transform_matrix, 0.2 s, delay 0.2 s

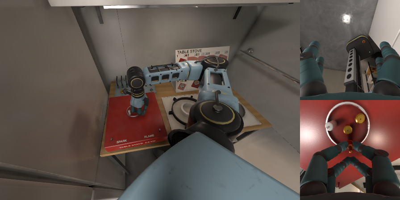R 354 -280 946, 0 -2 -100, 19 -98 2, 4, tips 19 -9 129, 19 11 130, -19 5 131, -19 -3 131. L 156 459 1133, -5 7 -100, 83 -55 -8, 112, tips 19 66 131, 19 -66 131, -19 -66 131, -19 66 131. Base. Head -50 47. Camera 102 -61 1396, 44 -52 -74, -76 -64 0
right matrix: 0.982 0.191 -0.003 0.354 0.191 -0.981 -0.022 -0.280 -0.007 0.021 -1.000 0.946; gripper: 0.004; thumb: 0.019 -0.009 0.129; index: 0.019 0.011 0.130; middle: -0.019 0.005 0.131; ring: -0.019 -0.003 0.131
left matrix: 0.553 0.832 -0.045 0.156 0.832 -0.550 0.068 0.459 0.032 -0.075 -0.997 1.133; gripper: 0.112; thumb: 0.019 0.066 0.131; index: 0.019 -0.066 0.131; middle: -0.019 -0.066 0.131; ring: -0.019 0.066 0.131
base: 0.000 0.000 0.000
head: -0.870 0.827

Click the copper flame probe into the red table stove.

right matrix: 0.981 0.192 -0.005 0.353 0.192 -0.981 -0.022 -0.280 -0.009 0.020 -1.000 0.932; gripper: 0.000; thumb: 0.018 0.022 0.106; index: 0.019 -0.036 0.083; middle: -0.019 -0.040 0.082; ring: -0.019 0.042 0.081
left matrix: 0.553 0.832 -0.044 0.155 0.833 -0.550 0.068 0.460 0.032 -0.074 -0.997 1.133
